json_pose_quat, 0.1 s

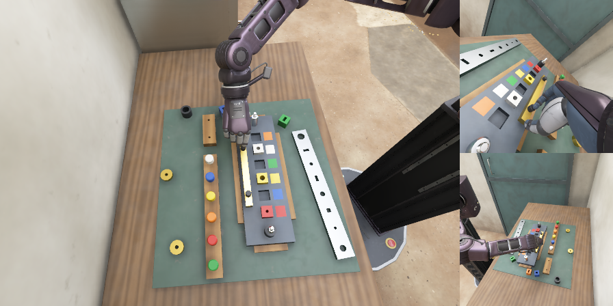R 486 -267 70, 1 1 -100, 35 94 1, 13, tips 13 21 105, 12 57 105, 5 36 62, -9 34 56, -18 33 49. Base. Camera 630 17 599, -16 -43 -89, -91 41 -3
{"arm": {"position": [0.486, -0.267, 0.070], "rotation": [0.002, 0.176, 0.984, 0.007], "gripper": 0.013, "thumb": [0.013, 0.021, 0.105], "index": [0.012, 0.057, 0.105], "middle": [0.005, 0.036, 0.062], "ring": [-0.009, 0.034, 0.056], "little": [-0.018, 0.033, 0.049]}, "base": [0.000, 0.000, 0.000]}

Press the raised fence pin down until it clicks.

{"arm": {"position": [0.486, -0.267, 0.074], "rotation": [0.000, 0.176, 0.984, 0.002], "gripper": 0.014, "thumb": [0.014, 0.021, 0.105], "index": [0.012, 0.060, 0.106], "ring": [-0.009, 0.033, 0.056]}}
